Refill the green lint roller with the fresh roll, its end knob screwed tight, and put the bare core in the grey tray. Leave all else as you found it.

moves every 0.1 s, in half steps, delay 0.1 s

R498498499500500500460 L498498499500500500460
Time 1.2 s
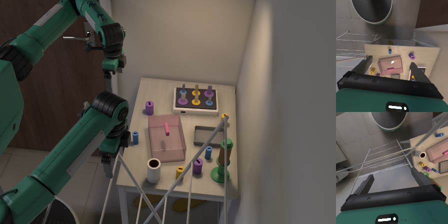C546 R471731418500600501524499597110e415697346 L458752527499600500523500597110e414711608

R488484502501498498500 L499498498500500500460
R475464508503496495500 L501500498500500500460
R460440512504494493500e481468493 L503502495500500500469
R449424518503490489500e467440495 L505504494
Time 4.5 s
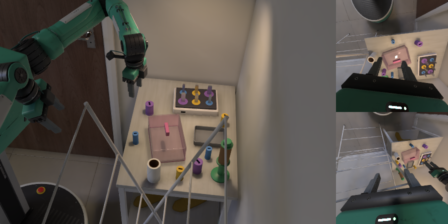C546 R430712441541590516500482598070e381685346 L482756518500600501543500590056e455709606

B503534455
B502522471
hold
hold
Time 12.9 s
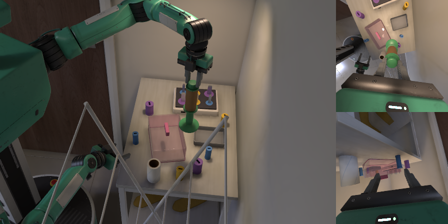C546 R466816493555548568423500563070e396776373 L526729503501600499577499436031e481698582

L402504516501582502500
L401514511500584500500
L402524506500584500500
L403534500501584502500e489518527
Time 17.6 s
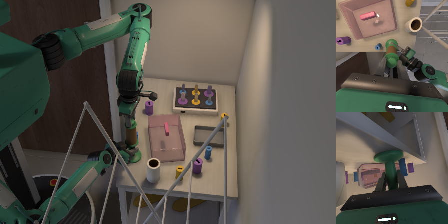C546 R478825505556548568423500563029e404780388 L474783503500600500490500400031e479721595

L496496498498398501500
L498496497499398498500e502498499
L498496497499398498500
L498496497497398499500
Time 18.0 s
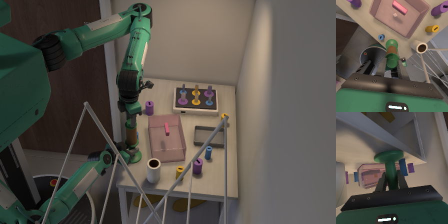C546 R478825505556548568423500563029e404780387 L474783503500600500563501422031e479720595

L497498499497400499500e497496499
L497498499499398498500
L497498499500398500500
L499498498500398500500
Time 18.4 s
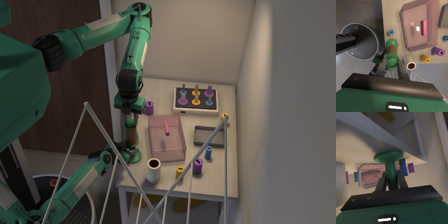C546 R478825505555548568423500563029e404780387 L474783503500600500599500488031e478720595

L499498498500398500500
L497498499499398498500e501494497
L497498499499398498500
L499498498498400501500
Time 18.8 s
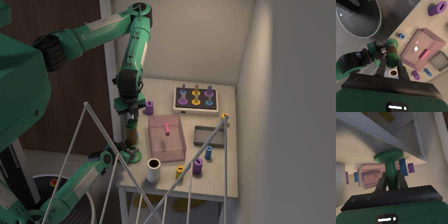C546 R478825505555548568423500563029e404780387 L474783503500600500580500560031e479720595

L499498498498398501500
L497498499498398501500e499498503
L496498498497398499500
L496498498497398499500
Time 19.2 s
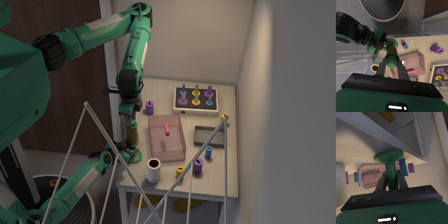C546 R478825505555548568423500563029e404779388 L474783503500600501515499599031e479720595

L498498497498398501500
L499496498498398501500e499496498
L499496498499398498500
L497498499499402498500
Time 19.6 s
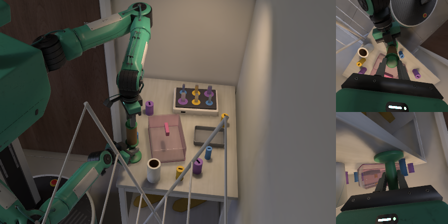C546 R478825505556548568423500563029e404780387 L474783503499600501442499582031e479719595

L497498499499418498500
L497498499499446498510
L499498498499494498500
L499500498499538498500e499496503
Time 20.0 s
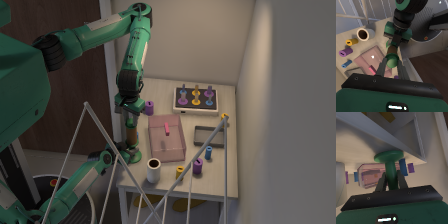C546 R478825505556548568423500563029e404780388 L474783503500600500416500555041e479720595

L497500499500574500500
L497498499500598500500
L497498499502608499500
L497498499501610497500e501496497
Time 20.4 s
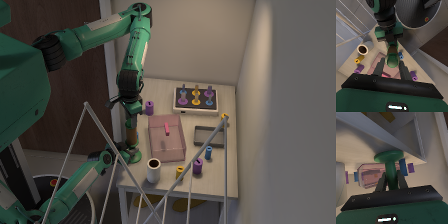C546 R478825505556548568423500563029e404780388 L474783503500600500468500595041e479720595

L496498498500610500500
L497498499500608500500
L497498499500608500500
L496498501502612499500e502498499
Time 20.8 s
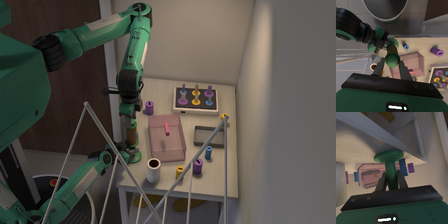C546 R478825505556548568423500563029e404780387 L474783503500600500549500587041e478721596

L497498499502610499500
L497498499500610500500
L497498499500608500500e500500500
L497498499501610497500
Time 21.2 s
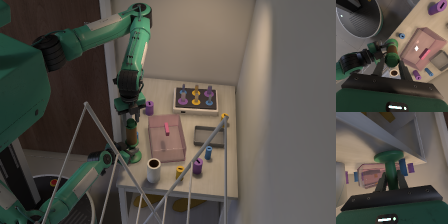C546 R478825505556548568423500563029e404780388 L474783503499600500597501523041e478720596

L497498499501610497500
L497498499500608500500e500502500
L497498499500608500500
L497498499502610499500e502498496
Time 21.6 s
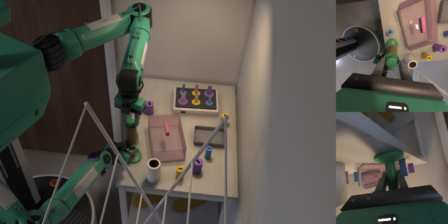C546 R478825505556548568423500563029e404780388 L474783503500600499583500444041e478721596

L497498499502610499500
L497498499500610500500
L497498499500608500500e501498497
L497498499499610498500
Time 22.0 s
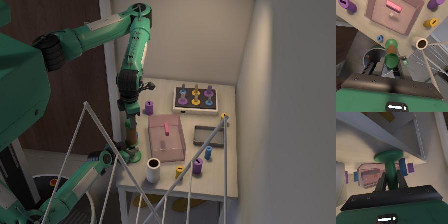C546 R478825505556548568423500563029e404780387 L474783503499600500514500401041e479720596

L496498498499610498500
L497498499502610499500e503502501
L497498499502610499500
L497498499500606500460e501496497
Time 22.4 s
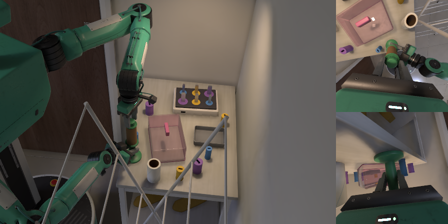C546 R478825505556548568423500563029e404780388 L474783503500600500436500423041e479721595

L497498499500586500500
L497498499499562498500
L497498499499534498500
hold
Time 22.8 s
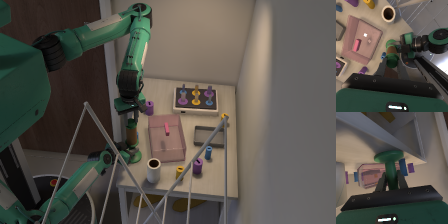C546 R478825505556548568423500563029e404780388 L474783503500600500408499462030e478721596

hold
hold
hold
L499498498
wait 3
L499498498500476500500
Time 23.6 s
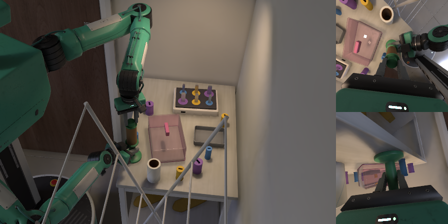C546 R478825505556548568423500563029e404780387 L474783503499600500408499462030e479721596

L499498498500450500500
L497498499500422500500
L497498499500402500500e501496497
L497498499500394500500
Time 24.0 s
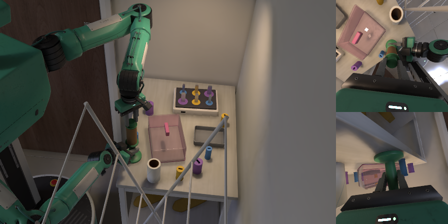C546 R478825505555548568423500563029e404780388 L474783503499600500434500425030e479721595

L497498499500392500500
L497498499500390500500e501498497
L497498499498390501500
L498498497497390499500
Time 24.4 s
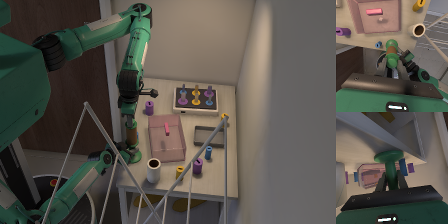C546 R478825505555548568423500563029e404780387 L474783503500600500509500400030e479720595

L498498497499392498500
L498498497499390498500e501496502
L499498498497390499500
L499498498497390499500
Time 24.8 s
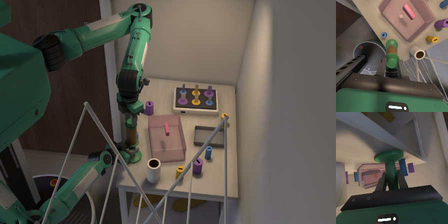C546 R478825505556548568423500563029e404780387 L474783503500600501580501440030e479720595

L499498498497390499500e499498498
L499498498499390498500
L498498497500390500500
L499498498500390500500
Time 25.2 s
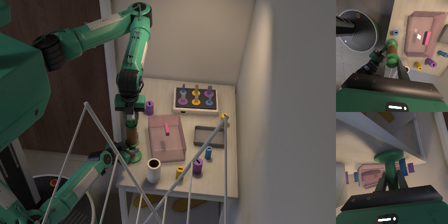C546 R478825505555548568423499563029e404780387 L474783503500600500598500518030e479720595

L499498498499390498500e501496497
L497498499497392499500
L497498499497392499500
L499498498498390501500
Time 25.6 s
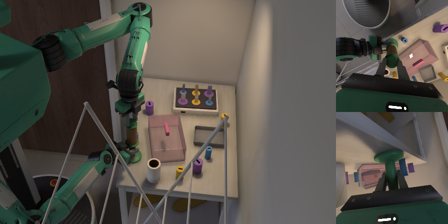C546 R478825505555548568423499563029e404780387 L474783503500600500553500585030e479720595

L498498497498390501500e502498499
L498498497498390501500
L496498498497392499500
L497498499497390499500e497496499
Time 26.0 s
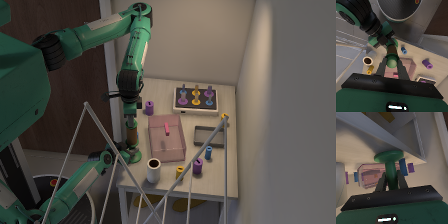C546 R478825505555548568423500563029e404780388 L474783503500600501474499596030e479720595

L499498498497394499500
L499498498499414498500
L499498498499442498510
L499498498499490498500
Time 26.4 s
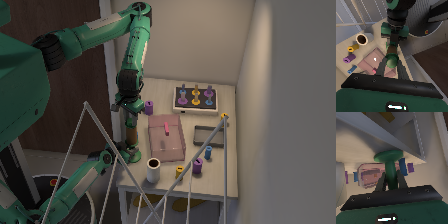C546 R478825505556548568423500563029e404780388 L474782503499600501417499556030e479720595

L499498498499536498500
L497498499499574498500
L496498501499598498500e498498501
L496498501502608499500
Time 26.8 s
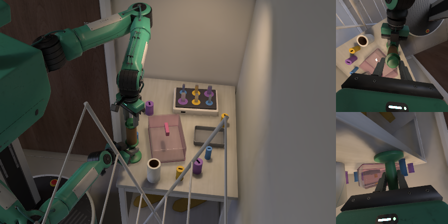C546 R478825505556548568423500563029e404780388 L474783503500600500441500581040e478720596

L497498499502610499500
L499500498500610500500e501500497
L499498498500608500500
L497496499502608499500
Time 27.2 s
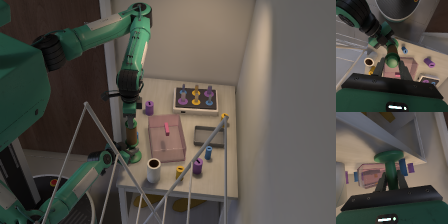C546 R478825505556548568423500563029e404780388 L474783503500600500520500598040e479720595

L496498501502610499500
L496498498500610500500e501500502
L497498499500610500500
L497498499501610497500
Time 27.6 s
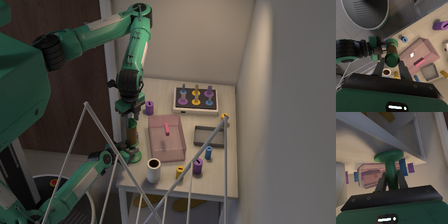C546 R478825505556548568423500563029e404780388 L474782503500600500585500552040e479720596

L497500499501610497500e500498500
L497498499500610500500
L497496499500612500500
L497498499502610499500e502496496
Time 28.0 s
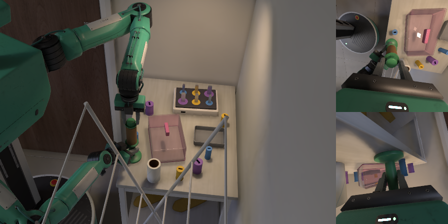C546 R478825505556548568423500563029e404780388 L474783503500600499596500472040e478721596

L497498499502610499500
L496498498500610500500
L497498499500608500500
L497498499501610497500e501500502
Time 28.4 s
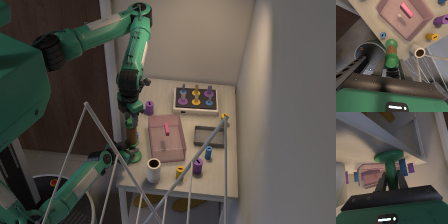C546 R478825505556548568423500563029e404780388 L474783503499600500544500410040e479721596

L497498499501608497500
L497498499500608500500
L497498499500608500460e500502500
L497498499500588500500
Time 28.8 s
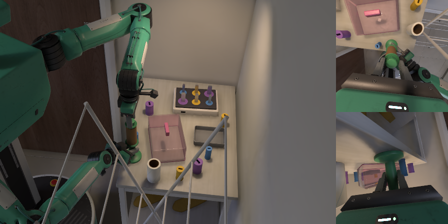C546 R478825505556548568423500563029e404780388 L474783503499600500464500407040e479721596

L497498499502558499500
L497498499500510500500
L497498499500464500500
L497498499500426500500e501494497
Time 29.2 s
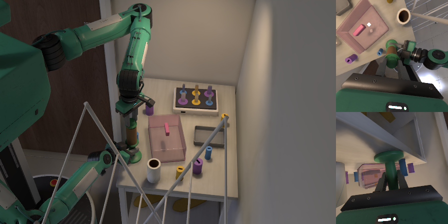C546 R478825505556548568423500563029e404780388 L474783503499600500440499420030e479721596

L497498499500400500500
L496498498500390500500
L496498498500390500500
L497498499498392501500e498498501
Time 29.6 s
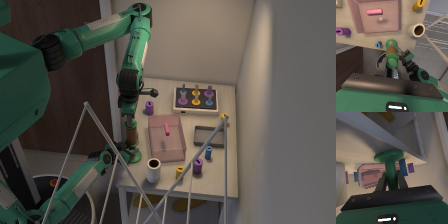C546 R478825505556548568423500563029e404780387 L474782503500600500509500400030e479721595

L497498499497390499500
L498498497499390498500
L498498497499390498500e501498502
L498498497497390499500
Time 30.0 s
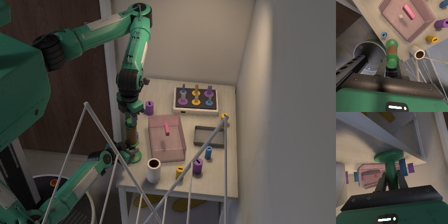C546 R478825505556548568423500563029e404780387 L474782503500600501580501440030e479720595

L499498498497390499500
L499498498499390498500e501498497
L499498498499390498500
L499498498499392498500
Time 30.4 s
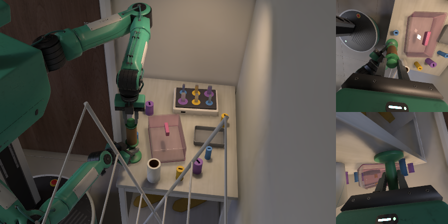C546 R478825505555548568423499563029e404780387 L474782503500600500598500518030e479720595

L499498498499390498500e501500502
L499498498497390499500
L499498498498390501500e499496503
L497498499498390501500
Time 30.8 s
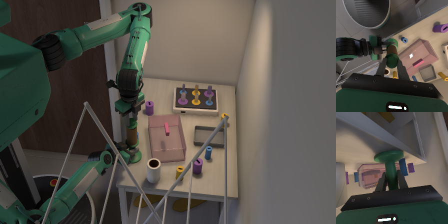C546 R478825505555548568423499563029e404780388 L474782503500600500553500585030e479720595

L499498498498390501500
L498498497498390501500e501498497
L498498497497388499500
L496498498497390499500
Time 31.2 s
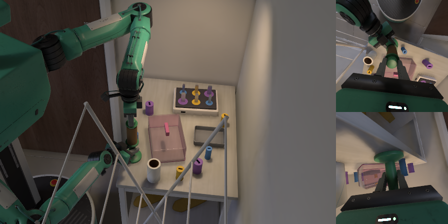C546 R478825505555548568423500563029e404780387 L474782503500600501473499596030e479719595

L497498499497396499500
L499498498499414498500e500494500
L499498498499436498500
L499498498499466498500
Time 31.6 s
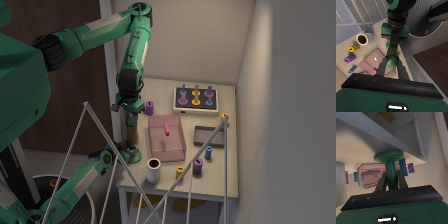C546 R478825505556548568423500563029e404780388 L474782503499600501417499556030e479719595

hold
hold
L497498499499522498510
L499498498499550498500
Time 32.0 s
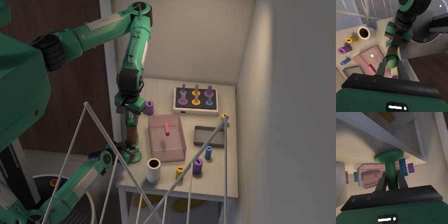C546 R478825505556548568423500563029e404780388 L474782503499600501413499549030e479719595

L499498498499578498500
L497498499499598498500
L496498501499606498500e498498501
L496498501502608499500
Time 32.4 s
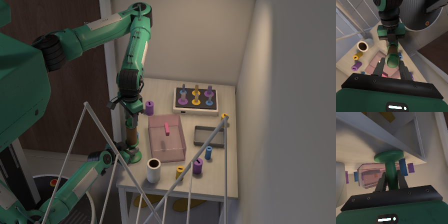C546 R478825505556548568423500563029e404780388 L474782503500600500458500591040e478719596

L497498499502608499500
L498498497500610500500
L497498499500610500500e500500500
L497498499502608499500
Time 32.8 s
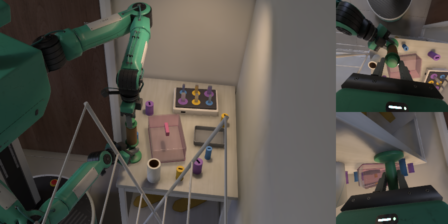C546 R478825505556548568423500563029e404780388 L474782503500600500539500592040e478720596

L497498499502608499500
L497498499500608500500e499498503
L497498499500610500500
L497498499501608497500
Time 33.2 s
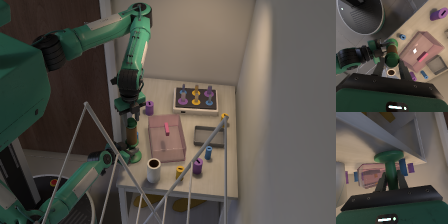C546 R478825505556548568423500563029e404780388 L474782503500600500594500535040e478720596

L497498499501610497500
L497498499500608500500e500500500
L496498498500608500500
L497498499502608499500
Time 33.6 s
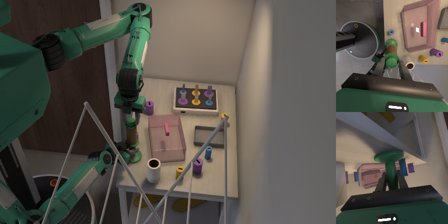C546 R478825505556548568423500563029e404780388 L474782503500600499589500454040e478720596

L497498499502610499500e502498499
L497498499500610500500
L497498499500608500500
L497498499499608498500e500502500
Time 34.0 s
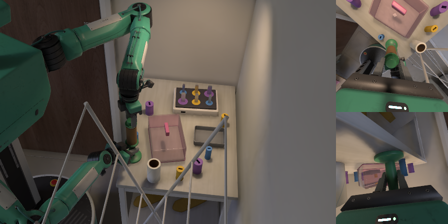C546 R478825505556548568423500563029e404780388 L474782503499600500527500404040e478721596

L497498499499610498500
L497498499502610499500
L497498499502608499500e502498496
L496498498500606500460
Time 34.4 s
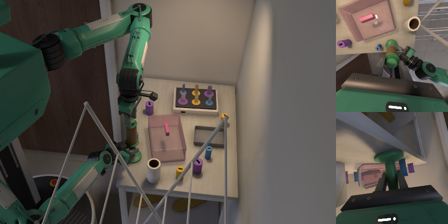C546 R478825505556548568423500563029e404780388 L474782503500600500447500415040e479720595

L496498498500586500500
L497498499500558500500
L497498499499510498500
L497498499499464498500e499498503
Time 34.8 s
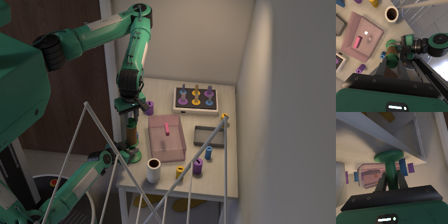C546 R478825505556548568423500563029e404780388 L474782503499600500411500454031e479721595

L497498499500426500500
L497496499500402500500e501494497
L497496499500392500500
L497496499498392501500
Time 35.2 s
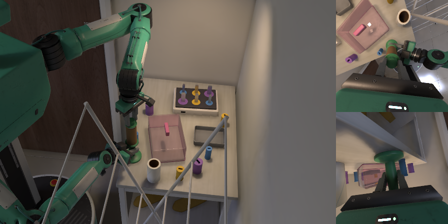C546 R478825505556548568423500563029e404780387 L474782503500600500452500412031e479720595

L497496499498392501500
L496498498498392501500e500496500
L496498498498390501500
L496496498497390499500
